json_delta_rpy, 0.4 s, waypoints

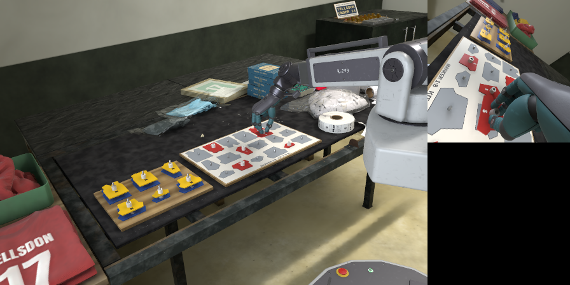R 525 -213 79, 1 1 -100, 75 66 1, 7, tips 16 37 122, 24 60 122, 6 58 123, -8 29 67, -17 31 59. Base. Camera 84 985 662, 43 -79 -44, -89 -45 -8

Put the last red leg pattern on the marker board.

{"arm": {"position": {"x": -42.3, "y": -111.5, "z": -12.5}, "rotation": {"roll": -0.8, "pitch": 0.3, "yaw": -0.9}, "grip": 0.00, "thumb": {"thumb_x": 0.0, "thumb_y": 6.3, "thumb_z": -2.6}, "index": {"index_x": -1.0, "index_y": -2.3, "index_z": -0.3}, "middle": {"middle_x": -0.3, "middle_y": -3.4, "middle_z": -1.4}, "ring": {"ring_x": -0.6, "ring_y": 0.2, "ring_z": -0.8}, "little": {"little_x": 1.0, "little_y": 0.1, "little_z": 1.3}}, "base": {"forward": 0.1, "left": -0.1, "turn_left": 0.0}}
